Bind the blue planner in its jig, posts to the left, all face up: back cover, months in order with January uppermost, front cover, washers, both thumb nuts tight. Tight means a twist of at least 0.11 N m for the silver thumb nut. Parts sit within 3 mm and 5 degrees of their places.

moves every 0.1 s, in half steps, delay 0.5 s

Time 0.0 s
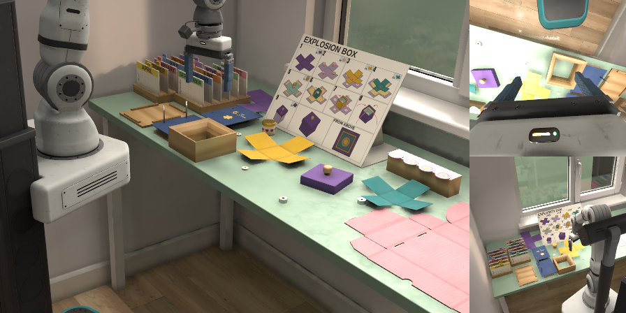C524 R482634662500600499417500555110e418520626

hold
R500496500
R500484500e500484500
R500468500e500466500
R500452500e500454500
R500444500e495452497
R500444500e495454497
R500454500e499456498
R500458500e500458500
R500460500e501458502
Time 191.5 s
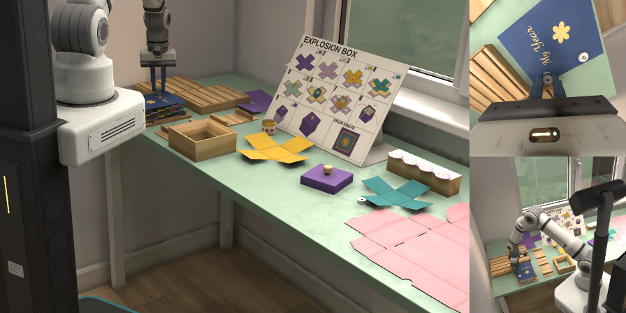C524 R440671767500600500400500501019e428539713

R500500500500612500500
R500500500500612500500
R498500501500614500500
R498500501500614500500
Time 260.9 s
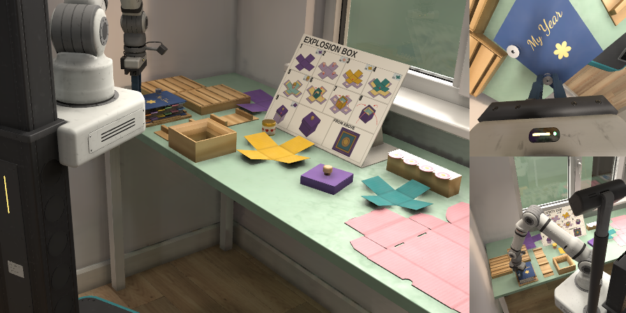C524 R424672755501600500472500404019e418533711

R500500500500616500500
R500500500500616500500
R501500502501616502500
R501500502501616502500
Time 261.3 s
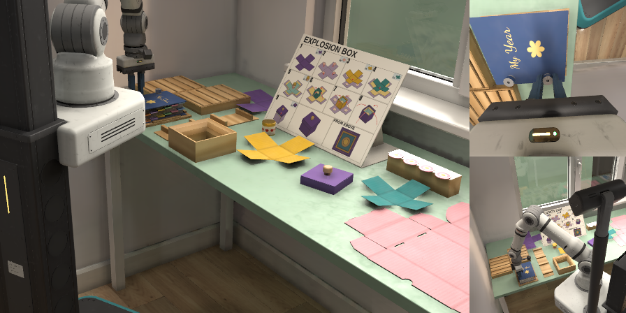C524 R424672755500600500411500455019e418533711

R501500502501614502500
R501500502500614500500
R503500500500616500500
R503500500500616500500
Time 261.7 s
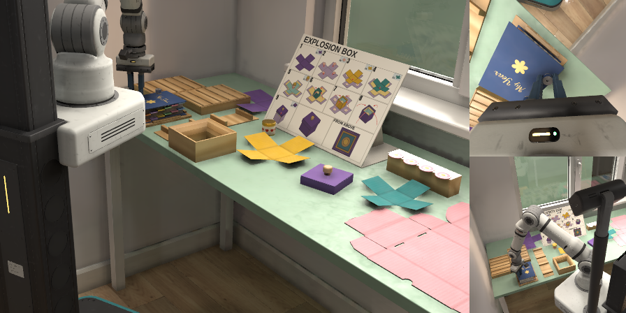C524 R424672755500600500406501535019e418533711

R503500500500616500500
R503500500500616500500
R502500499500616500500
R502500499500616500500
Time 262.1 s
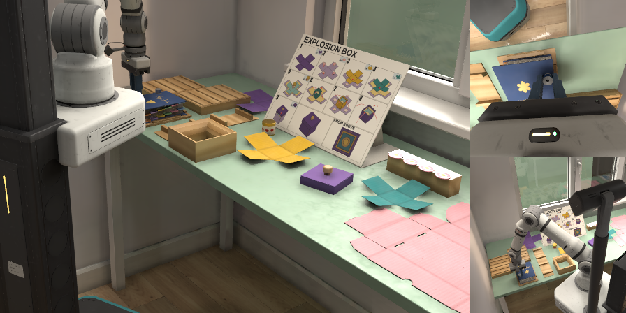C524 R423672755500600500462500592019e418533711

R502500499500614500500
R502500499500610500500
R502500499500592500500
R502500499500568500500
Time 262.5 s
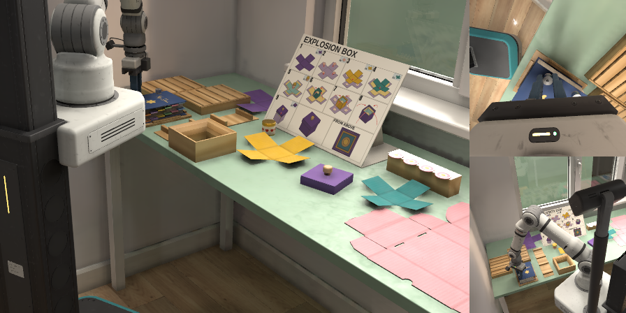C524 R423672755500600500543500591019e418533711

R502500499500538500500
hold
hold
hold
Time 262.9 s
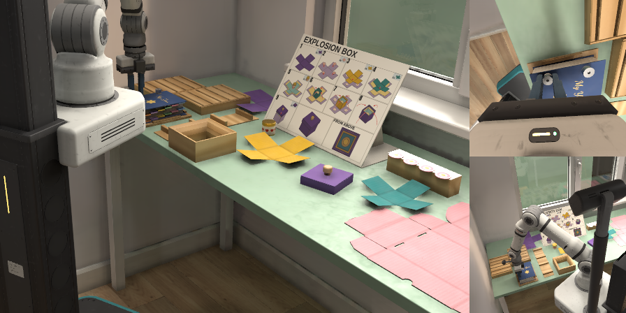C524 R424672755500600500594500533019e418533711

R500500500500500500510
hold
hold
hold
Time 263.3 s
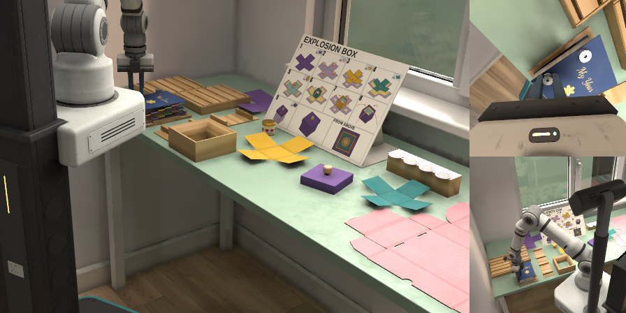C524 R424672755500600500599500510019e419533711

hold
hold
hold
hold
R500500500500476500500
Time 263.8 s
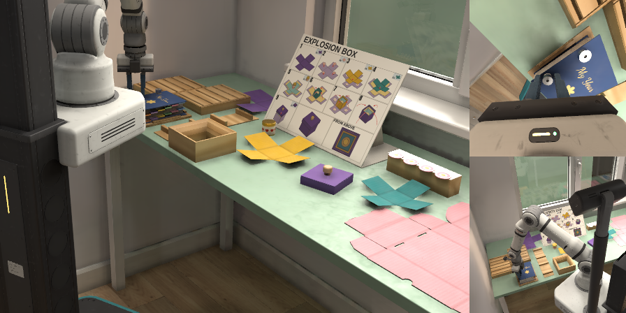C524 R424673755500600500600500510029e419533711

R500500500500450500500
R502500499500420500500
R500498497500400500500
R499498498500388500500
R498500501500386500500
R500500500500384500500
R500500500500384500500
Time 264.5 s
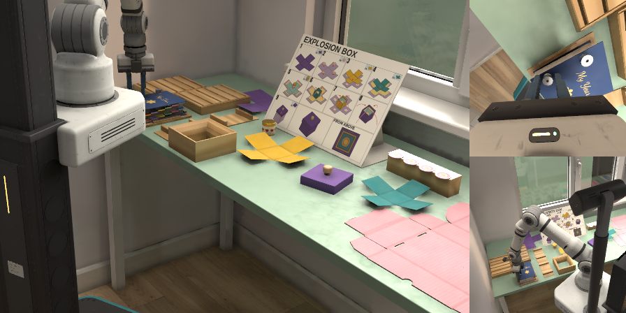C524 R424673755500600500595500533029e419533711

R500498500500384500500
R500500500500386500500
R500500500500386500500
R502500499500386500500
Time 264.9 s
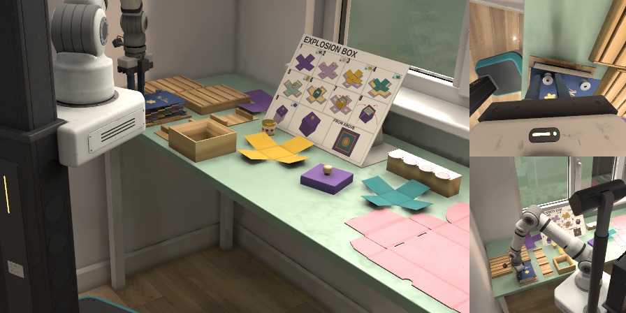C524 R424673755500600500543500590029e418533711

R500498500500384500500
R500500500500384500500
R500500500500384500500
R500500500500386500500
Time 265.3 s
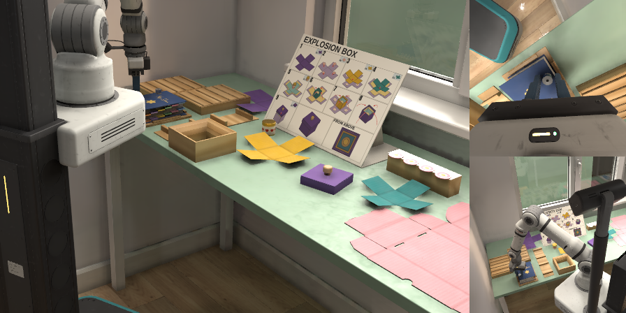C524 R424673755500600500463500593029e418533711

R500498500500386500500
R500500500500384500500
R500500500502384499500
R500500500502384499500
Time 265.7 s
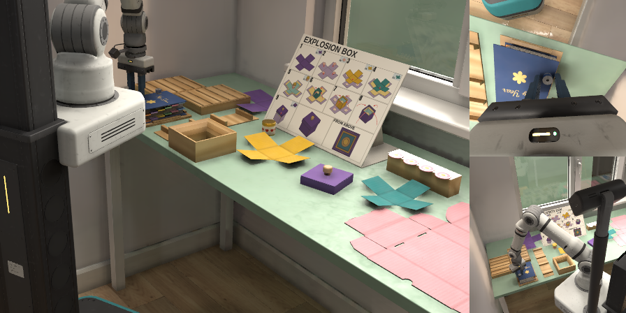C524 R424673755500600500407500536029e419533711

R499498498500386500500
R500498500499386498500
R500500500499384498500
R500500500500384500500
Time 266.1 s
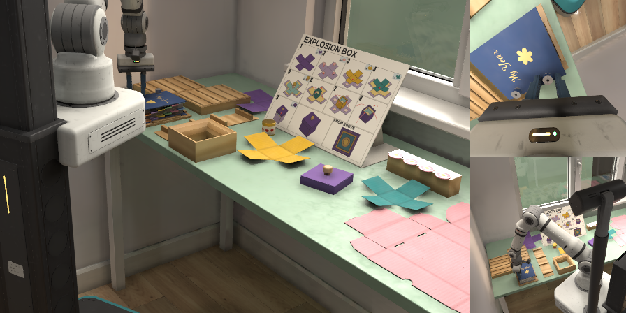C524 R424673755500600500410500456029e419533711

R502500499500386500500
R502500499502386499500
R499500498500384500500
R499500498500388500500
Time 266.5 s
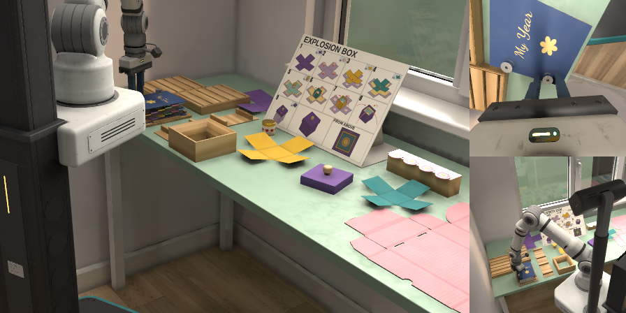C524 R424672755500600500471500404029e418533711

R500500500500408500500
R500498500500432500500
R500498500500464500500
hold
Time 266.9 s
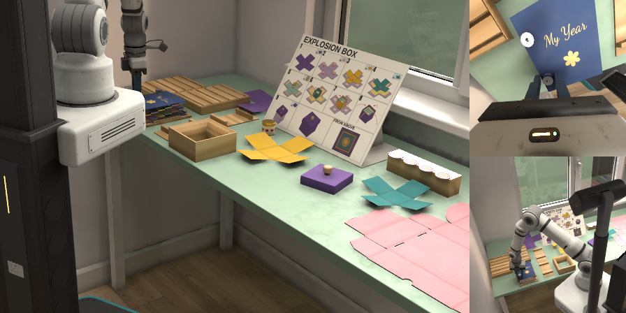C524 R424673755501600500550500414029e418533711

R500500500500498500500
hold
hold
R500500500500500500471
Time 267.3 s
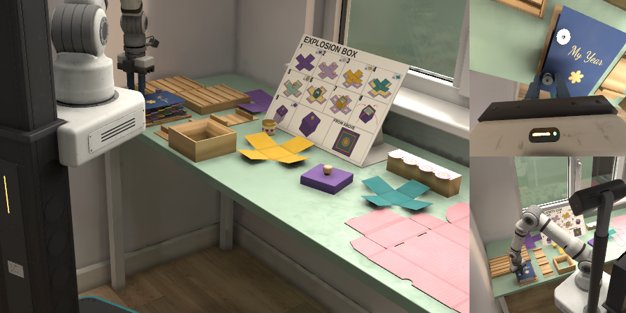C524 R424672755500600500590499457029e418533711

hold
hold
hold
hold
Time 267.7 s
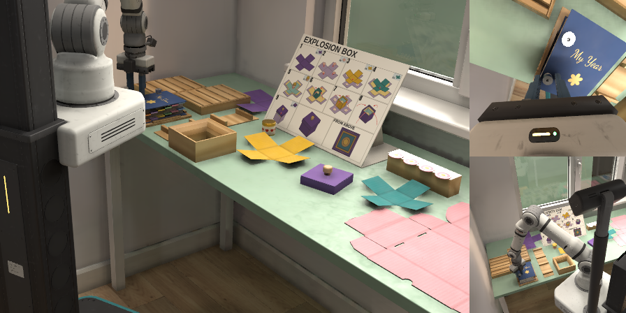C524 R424673755500600500591499459029e418533711

hold
hold
hold
R500500500500524500500
R500500500500550500500
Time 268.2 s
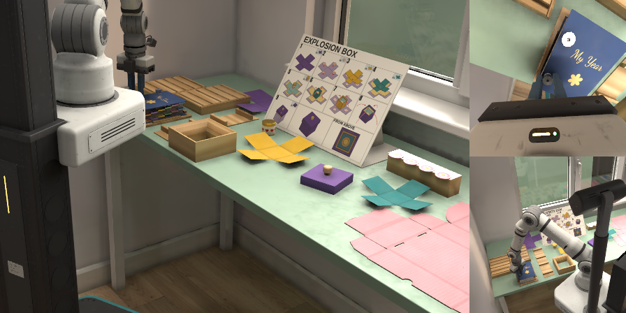C524 R424673755500600500591499459020e418533711

R500500500501580502500
R500500500501600502500
R500500500500612500500
R500500500500616500500
R500500500500616500500
R500500500500614500500
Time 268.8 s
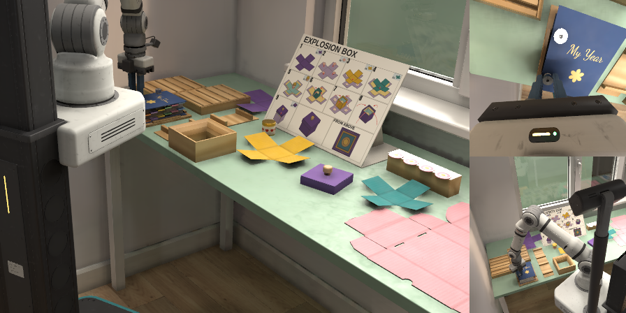C524 R424673755500600500574500433020e419533711

R500500500500614500500
R500500500500616500500
R500500500500616500500
R500500500501614502500
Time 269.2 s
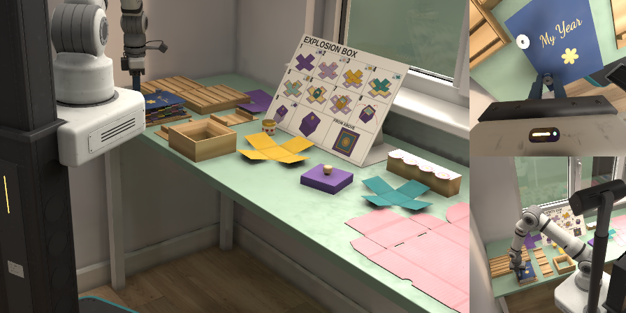C524 R424673755500600500502500400020e419533711

R500500500501614502500
R500500500500616500500
R500500500500616500500
R500500500500616500500
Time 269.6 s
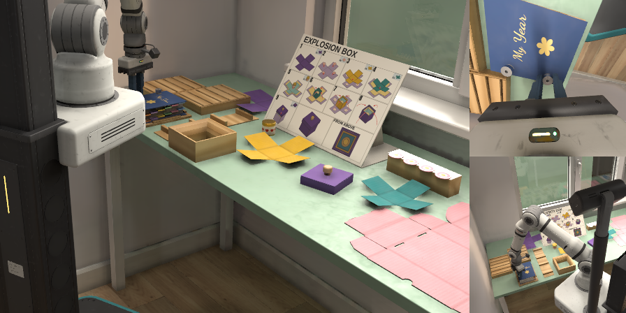C524 R424673755501600500428500431020e418533711

R501500502501614502500
R501500502501614502500
R501500502500616500500
R500500500500616500500
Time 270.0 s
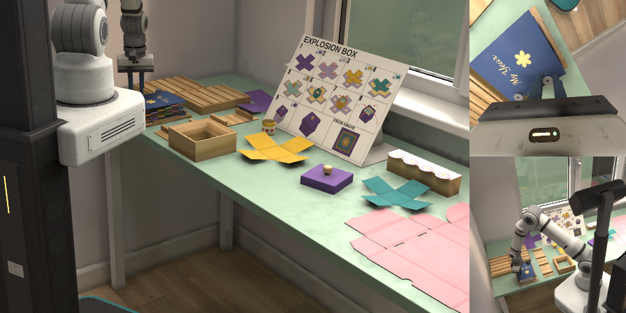C524 R424673755501600500400501505020e418533711

R499500498501614502500
R499500498501614502500
R500500500501616502500
R500500500501616502500
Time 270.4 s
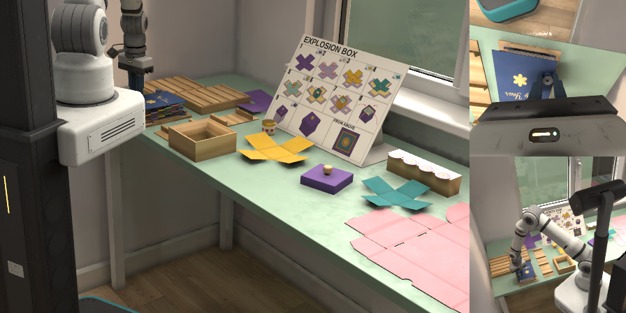C524 R424673755500600500436500577019e419533711

R500500500501616502500
R500500500500614500500
R500500500500614500500
R500500500500612500500
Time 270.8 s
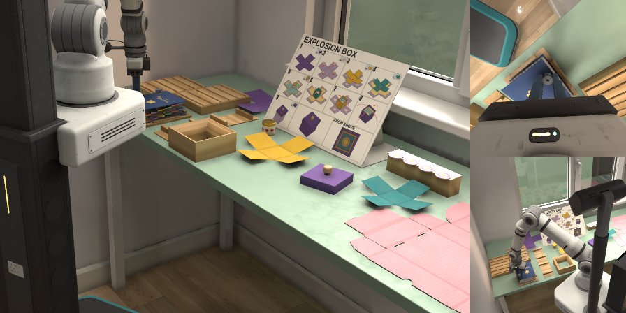C524 R424673755500600500512500599019e419533711

R500500500500592500500
R501500502501568502500
R501500502501538502500
hold
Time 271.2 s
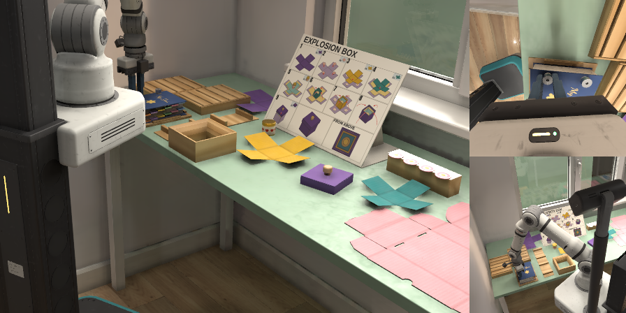C524 R424673755500600500581500559019e419533711

hold
hold
R501500502500498500510
hold
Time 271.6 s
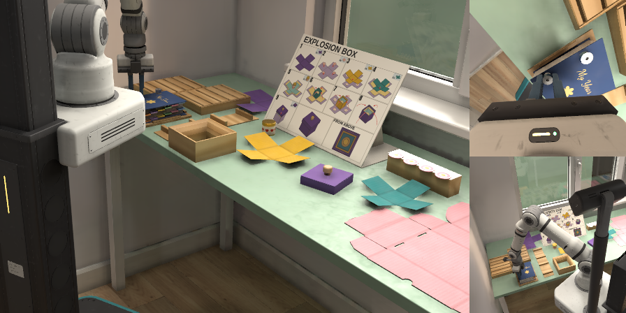C524 R424673755500600500599500511019e419533711

hold
hold
hold
hold
R499500498500478500500
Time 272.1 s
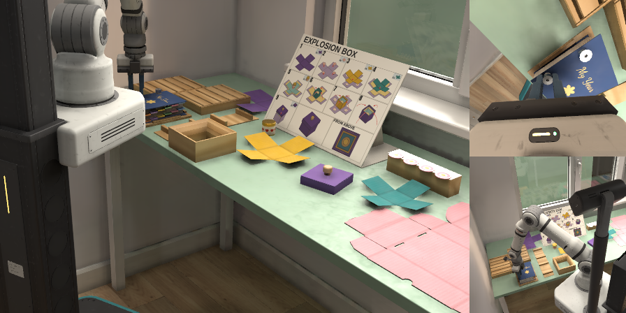C524 R424673755500600500599500511023e419533711

R499500498500450500500
R500500500500420500500
R500500500500400500500
R500500500500388500500
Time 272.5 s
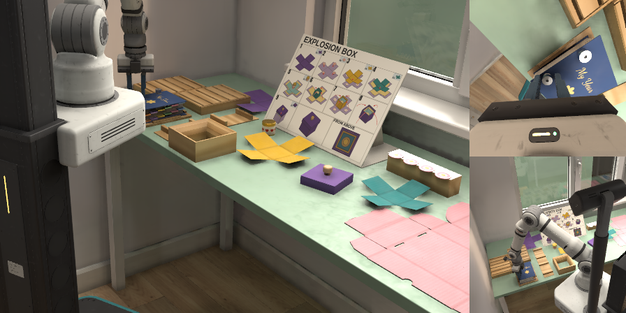C524 R424673755500600500599500511029e419533711

R500498500500384500500
R500498500500384500500
R500500500502386499500
R500500500502386499500
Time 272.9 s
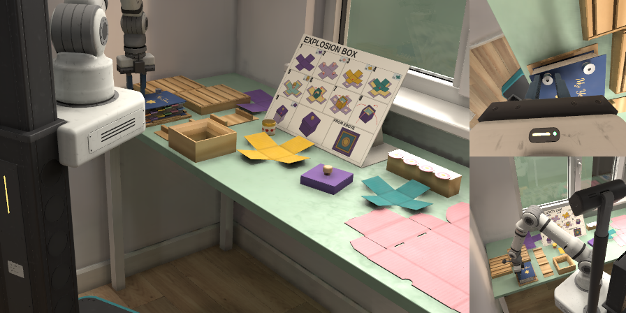C524 R424673755500600500581500558029e419533711

R500500500500384500500
R500498500500384500500
R500500500500386500500
R500500500499386498500
